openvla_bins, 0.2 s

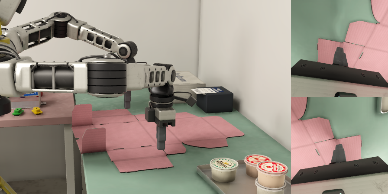R 45 139 1326, -1 97 26, 26 25 -93, 0. L -68 30 1726, -1 97 26, 27 25 -93, 0. Base. Camera 519, 0 -97 -26

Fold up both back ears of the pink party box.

151 136 132 128 128 128 0 149 134 140 128 128 128 0 128 128 128
